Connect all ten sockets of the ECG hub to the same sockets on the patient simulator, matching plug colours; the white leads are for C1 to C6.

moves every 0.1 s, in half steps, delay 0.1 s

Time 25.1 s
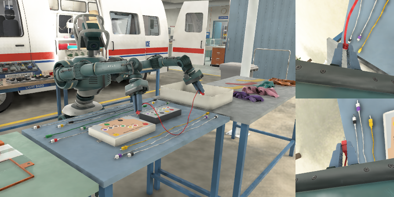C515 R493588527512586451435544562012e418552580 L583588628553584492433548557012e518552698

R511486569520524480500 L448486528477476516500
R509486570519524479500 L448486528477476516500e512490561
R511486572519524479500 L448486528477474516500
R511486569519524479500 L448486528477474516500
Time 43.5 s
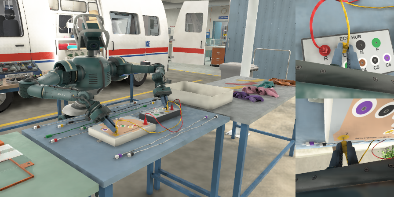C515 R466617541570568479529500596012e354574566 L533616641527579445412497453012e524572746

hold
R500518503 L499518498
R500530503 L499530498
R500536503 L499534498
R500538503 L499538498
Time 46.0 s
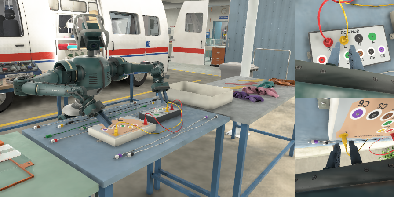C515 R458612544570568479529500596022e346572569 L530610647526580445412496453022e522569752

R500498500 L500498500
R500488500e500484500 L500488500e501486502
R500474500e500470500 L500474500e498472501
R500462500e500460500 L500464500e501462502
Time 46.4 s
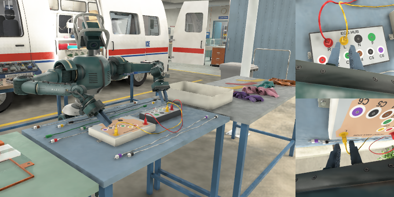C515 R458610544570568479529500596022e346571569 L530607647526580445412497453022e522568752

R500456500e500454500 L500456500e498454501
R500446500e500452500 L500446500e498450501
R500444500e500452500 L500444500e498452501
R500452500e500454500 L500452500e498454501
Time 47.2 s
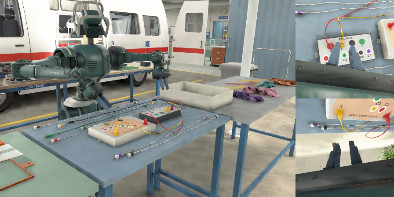C515 R457589544570568479529500596022e346551569 L530587647526580445412497453022e522548752

R500462500e500460500 L500462500e500460500
R500458500e500458500 L500460500e500460500
R500460500e500460500 L500460500e500460500
R500462500e500460500 L500462500e500460500
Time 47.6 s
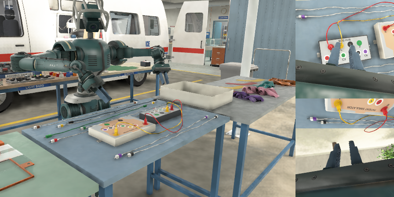C515 R457581544570568479529500596022e346542569 L530578647526580445412497453022e522539752

R502468499e500462500 L500468500e498462501
R502480499e500470500 L500480500e498470501
R500494500 L500492500
hold
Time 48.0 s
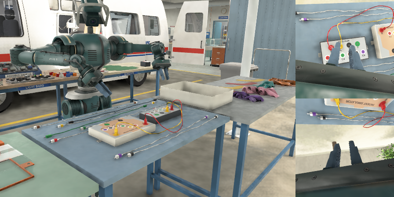C515 R458575544570568479529500596022e346534569 L530572647526580445412496453022e522531752

hold
hold
hold
R498504504498496504500 L501506504504504499500
R495512507496494511500 L502514512509506498500
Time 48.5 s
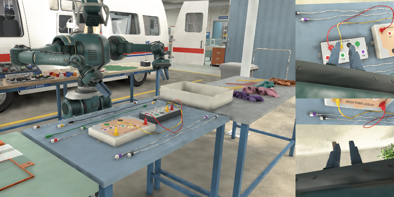C515 R458575544570568479529500596022e346534569 L530572647526580445412496453022e522531752

R493520511494492518500 L505524522517510499500
R490528513492488525500 L506534529524514498500
R487534516492486530500 L509538532529516497500
R487534516492486530500 L508540535529518497500
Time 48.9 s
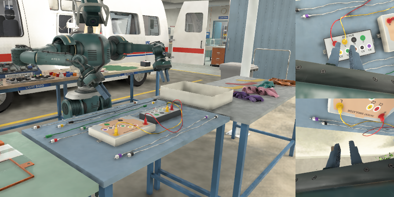C515 R456579546562576480522507597022e348534568 L531577652524585454409503460022e522531752

R486534514490484532500 L508540535529518497500
R484534518490484532500 L508538538530516496500
R480532522490486532500 L503536541530516496500
R473530530490486532500 L497532549530518496500
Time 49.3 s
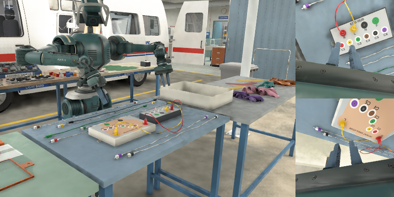C515 R453587550544588481508518598022e354534566 L533586659521593471404514474022e523532750

R462526542492484530500 L492528559530518496500
R455520548492484530500 L486524567530516496500
R449518551490486532500e509492498 L481520571530516496500
R448520554490486532503e513488497 L481518571530518496503
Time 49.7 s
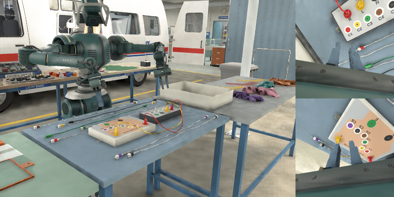C515 R445593558525594478491524597022e357534565 L531593672522597489403521491022e522532752

R450520555491486533500e517494496 L481518571529518497500
R448518554491486533500 L482518572530516498500
R448516554490484532500 L482518572531516497500e494496515
R448518554492484530500 L481518571530518496500
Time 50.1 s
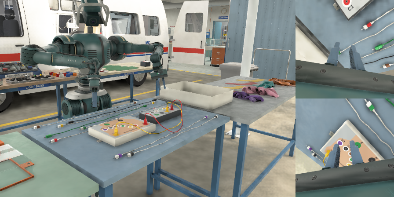C515 R434597570504596473475527593025e361533565 L527597688525597508403524509025e520532757

R448518554492486530500 L481518571530518496500
R448516554490486532500 L481518571530516496500
R451516554490486532500 L482516569530516496500
R451518554491486533500 L482518569529518497500
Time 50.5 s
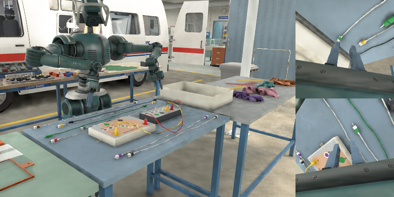C515 R422601583485593465458526587025e368534564 L523601704531592526407523528025e518533761

R451522551491486533500e569502502 L483522567529518497500
R456526547490486532500e583492506 L480528561530516496500
R459532542490484532500e592496514 L481536552530516496500
R461540541492486530500e597506523 L479542546530518496500
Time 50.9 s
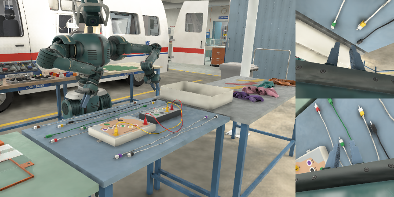C515 R412606594468584456443520580025e383536565 L519606718538583541412518545025e517535764

R464544538492486530500e590530529 L479544544530518496500
R464546538492486530500e578550534 L481544542530516496500
R467544538492486530500e579548541 L481542539529516497500
R469538534492488528500e571546547 L481538537526516497500
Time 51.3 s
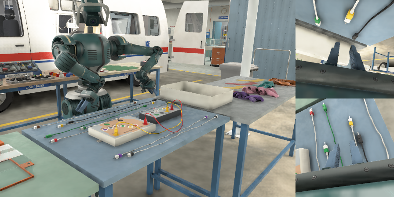C515 R404616603455571447431510571025e403542571 L515616728547570553420509559025e519541758

R478530526494490521500e546542537 L486530527519512497500
R486520517497494513500e523532525 L491518518513508500500
R494510508499498506500 L494508508
R497502503 L497502503502500499500
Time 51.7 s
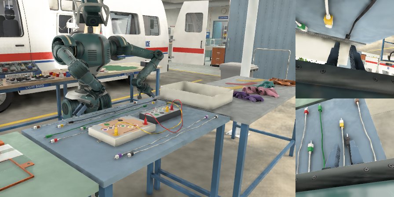C515 R398622609448561440424501565025e414551579 L512622735554561558426501567025e520547753

L500500500
R500500500500500500500
R500502500500500500495 L503500500
R500506503 L506506508501498502500
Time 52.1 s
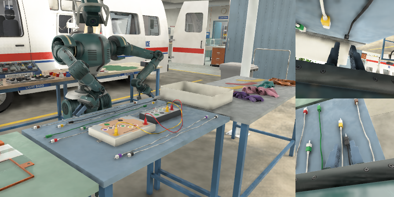C515 R398623609448560439424500565025e414551579 L512623735554560559426501567025e520548752

R498512504500504500500 L514512517501496502500
R498520504500506500500 L519518526500494500500
R497526505500506500500 L523524530500492500500
R493530501 L522528526
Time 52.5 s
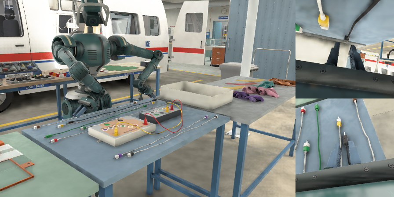C515 R398625610446560441426500567020e414553580 L514625738552560561424500565025e519547755

R492530494500502500500 L517530520
R491526492 L510526512
R494518492 L505518506e495510504
R496514495 L503512503e495508507
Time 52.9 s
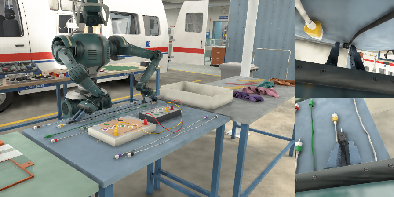C515 R396631609445560441427500568020e413557580 L518631743551560562423500563024e518548757

hold
hold
R498506494503502500507 L503508503
R501502492 L504506502
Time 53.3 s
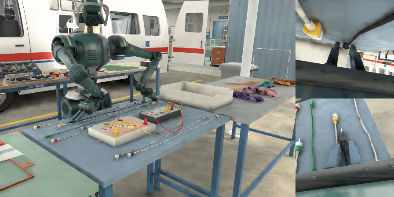C515 R396631609446559440427501568020e413557581 L518631743552559562423501563025e518548757

R501502489 L504504502
R497502490503500500495
R490502485
R482502479
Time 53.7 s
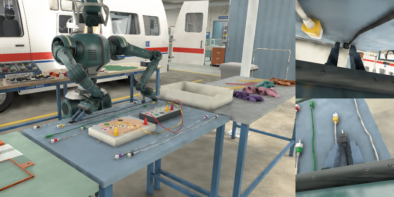C515 R396631608445560441427501568026e412556580 L518631743551560562423500564024e518548758

R480502480
R483504483
R489504491
hold
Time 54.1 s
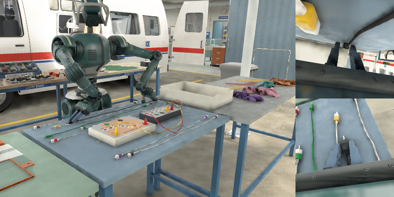C515 R392631604446560441427501568021e409554577 L518631743551560562423500564024e518548758

R497502497501500502479 L503504503501498502475
hold
hold
hold
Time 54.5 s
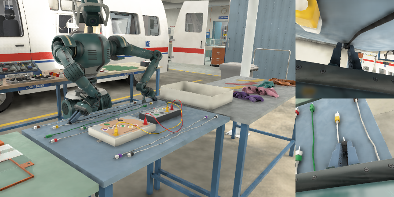C515 R392631603446560441427500568013e409554577 L519631742551560562423500563013e518548758

hold
hold
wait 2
R498490504505502496500 L496492501496498501500
R501474504508502494500 L492476496491494502500
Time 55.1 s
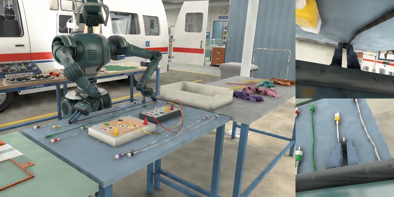C515 R392631603446560441427500568012e409554577 L519631743551560562422500563012e518548758

R507450505509502489500 L490450485486490502500
R511434507510504487500 L494434477482488500500
R518432503511504485500 L513430468479486500500
R527440498513504484500 L533432462479486500500
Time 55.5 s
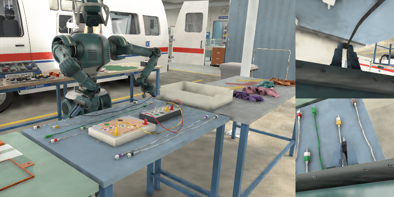C515 R393621605450568446428502570012e404545572 L517621740546567558419506558012e515542765

R535448492513504484500e466436481 L551436455477486501500
R538452486513504484500 L564442452477486501500
R539454488513504484500 L570444452477486498500
R539454488513502484500 L568442451477486498500
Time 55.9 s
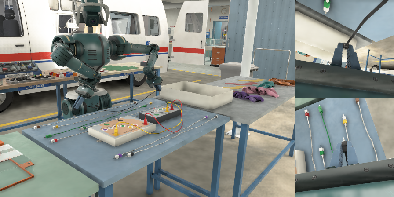C515 R401609603457579455431504572012e396531567 L527607730540577551413514547012e512535771

R539454488513502484500 L570442449479486500500
R539454488514504483500 L570442449477486501500
R541456487514504483500 L570442449476486499500
R541456487513504484500 L569444448477486498500
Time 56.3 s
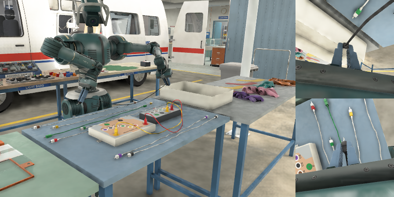C515 R410598600467588465433505574012e385522565 L543594719535584541408521534012e514532769

R542458488513504484500 L567448446479486500500
R544466487511504483500 L565456440479486500500
R551482486511504483500e483496501 L560472429477486498500e524480448
R557494487513502484500e493498501 L556488417477488498500e530480439
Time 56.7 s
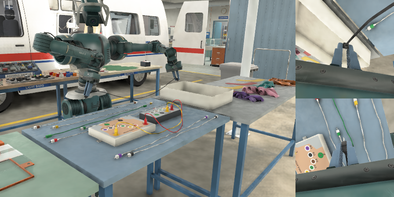C515 R419589597478594474436506576012e376517565 L557582707530591530405525520012e518530762

R561504486513502484500e502504499 L553498411477488498500
R564510486511504483500e506510498 L549506406479486500500
R564512486514504483500e507510499 L550508404479486500500
R564510486514502483500 L550508404477488498500
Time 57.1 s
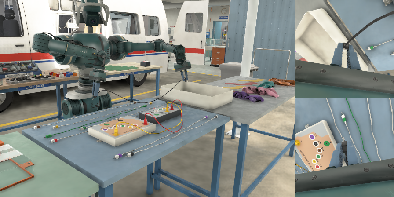C515 R432589594489598483439507579012e376518565 L569581687528594517404528505012e524527747

R562510487511502483500 L549508406477488498500
R562510487511504483500 L549506406477486498500
R564508486513504481500 L550508404477486498500
R564508486514504483500 L547508403477486498500
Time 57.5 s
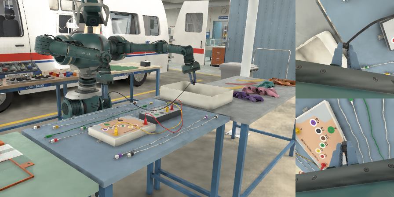C515 R446591591502600493441506581012e379521565 L580582666527596504404527490012e526529728

R558510488513504484500 L533508412479488500500
R550510492510502484500 L514510423479488500500
R534510497510502484500 L478514440480488498500e497508490
R521512503511502485500 L443516457480488498500e508508535
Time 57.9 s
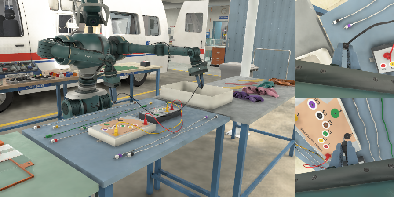C515 R459593588514599502444506583012e382525565 L587583647527596491406524476012e524532709

R511512507511504485500 L416518471482490500500e510508562
R506514508510504487500 L403520474482490500500
R505514506510502487500 L399520475483490501500
R505514506510502487500 L399518475483490501500
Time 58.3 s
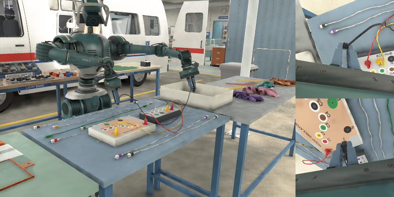C515 R462596589525596510447505584012e378529564 L571587639529593480409521465012e526533719

R506514508510502487500e483510498 L400518477483490501500
R506514508511502488500 L400520477483488501500
R506514508511502488500 L401520476483488501500
R505514506510504487500 L404522476482490500500e499514498
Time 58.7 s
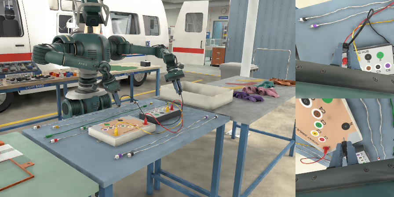C515 R464599591534593517448504586012e375531564 L548591634531590470412515455012e526536725

R505520506511504485500 L418530483480490501500
R505526506513502484500 L431542490480488501500
R504532505513502484500 L452556499479486500500
R503532503513504484500 L467562504477486501500
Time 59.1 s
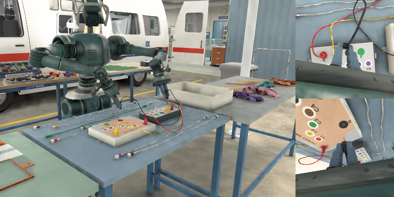C515 R465603592544587523451502587012e370536564 L530598630533586460416508446012e525542725

R503526503510504487500 L481552505483490501500
R503518500505502491500 L490534503489494499500
L495516504
R500502500 L498504501
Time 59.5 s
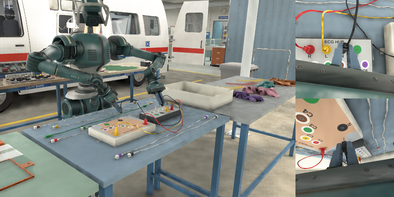C515 R466609592553580528453500588012e367541565 L525608631537580452421500439012e524550728

hold
hold
hold
hold
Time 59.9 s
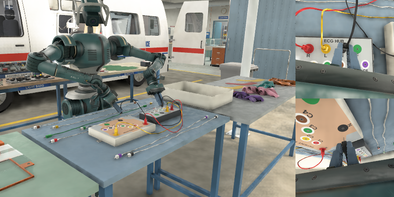C515 R465609592553580528453500588012e367541565 L524609631537580452421500439012e524551729

R500506503 L501506502
R500514503 L501514502
R498522501 L503522503
R497526503 L501526502
R497526503 L498526501
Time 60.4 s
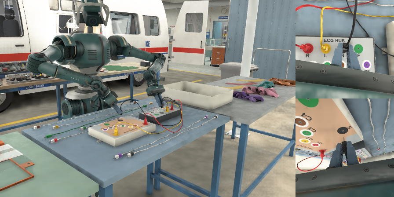C515 R465612593553580528453500588012e367542565 L525612632537580452421500439012e523552729

R500524500 L498524501e499506498
R500518500 L501518502e500502497
R500512500e507498499 L502512499
R500514500
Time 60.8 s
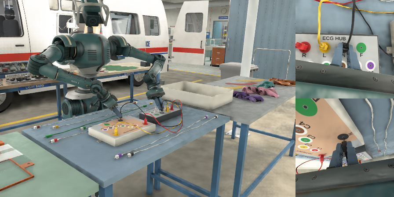C515 R465616593554580528453501588012e368544565 L525617632537580452421500439012e523553728

hold
hold
R500504500
R500498500
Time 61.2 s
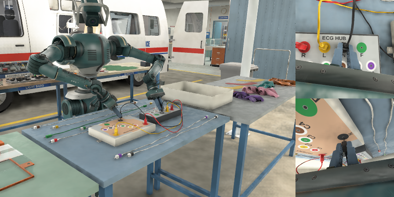C515 R465616593554579528453501588012e368544565 L525617632537579452421500439012e523554728

R497496500
R497496500
R496500498
R499506498
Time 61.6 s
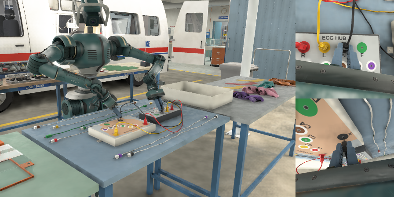C515 R465616593553580528453500588012e368543565 L525617632537580452421500439012e523554728

R500510500
R500510500
hold
R498506501
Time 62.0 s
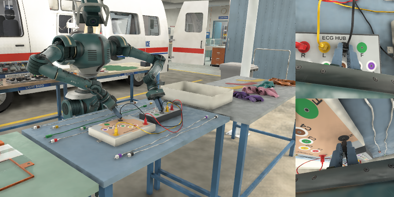C515 R465617593554579528453501588012e368544565 L525617632537580452421500439012e523554728

hold
hold
R498516501 L500512500
R498528501 L500524500
R498532501 L500532500
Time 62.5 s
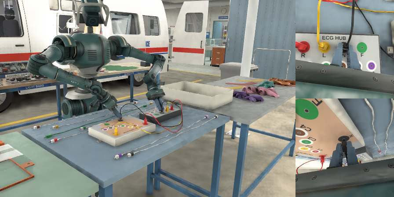C515 R465618593554579528453501588012e368544565 L525618632537580452421500439012e523554728

R498534501 L500536500
R498528501 L500530500
R498526501 L500528500
R498514501 L500516500504500505500
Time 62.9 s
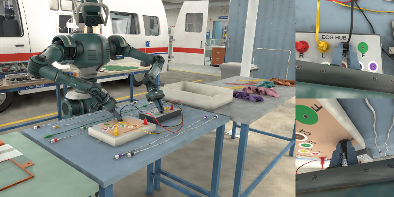C515 R465620593555579528453502588012e368546565 L525619632538578451421500439012e522556728

R498502501 L500504500
R497498503 L500500500
hold
hold
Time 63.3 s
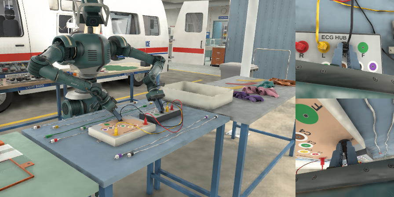C515 R465620593554580528453501588012e368545565 L525619632537580452421500439012e522555728

R498500501500500500500
hold
hold
hold
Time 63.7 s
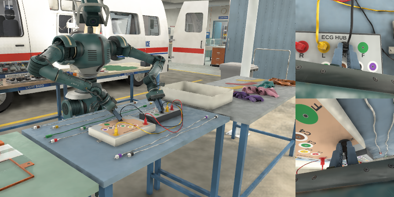C515 R465620593554579528453501588012e368545565 L525619632537580452421500439012e522555728

R500500500500500500500
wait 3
R500500500500500500510 L498500501500500500510
hold
L500500500
hold
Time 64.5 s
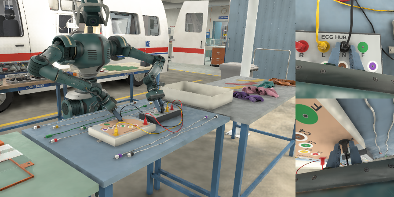C515 R465620593554579528453501588022e368545565 L525619632537580452421500439022e522555728

hold
R496494498 L497494503
R489484496501498502500 L494486508
R478470490500498503500 L489472517502500499500
R470456483498500504500 L482458525504502499500
